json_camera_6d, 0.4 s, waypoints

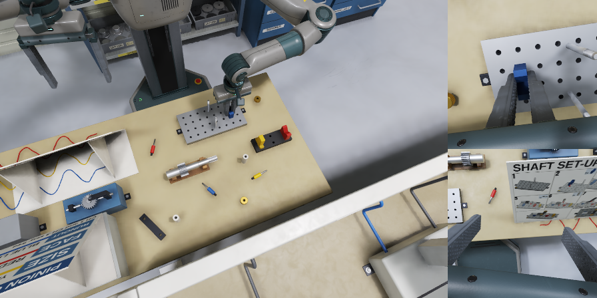R -379 -185 691, -1 59 81, -98 14 -12, 128. L 22 -151 1044, -5 38 92, -93 33 -19, 17. Camera 942, 6 -38 -93
{"right": {"position": [-0.379, -0.185, 0.691], "rotation": [0.186, 0.797, -0.574, -0.982, 0.143, -0.120], "gripper": 0.128}, "left": {"position": [0.022, -0.151, 1.044], "rotation": [0.374, 0.865, -0.335, -0.926, 0.327, -0.190], "gripper": 0.017}}

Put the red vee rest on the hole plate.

{"right": {"position": [-0.378, -0.185, 0.691], "rotation": [0.186, 0.797, -0.575, -0.982, 0.143, -0.120], "gripper": 0.128}, "left": {"position": [0.022, -0.151, 1.045], "rotation": [0.369, 0.868, -0.333, -0.928, 0.322, -0.187], "gripper": 0.034}}
